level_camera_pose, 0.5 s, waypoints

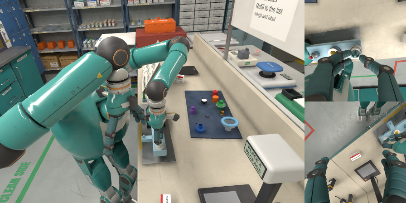R -91 369 408, 0 100 0, 51 0 86, 126, tips 0 -75 146, 12 74 147, -12 74 147. L -1 559 580, 0 100 4, -12 4 -99, 17, tips 0 18 145, 12 -17 146, -12 -16 146. Base. Camera 694, -2 54 84, 100 5 0
R477592352500600500551500586126t500500500i500500500m500500500 L500640395500600504488504401017t500500500i500500500m500500500 B500500500

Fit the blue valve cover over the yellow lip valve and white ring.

L513633405500600501488501401026t500504500i500496500m500495500
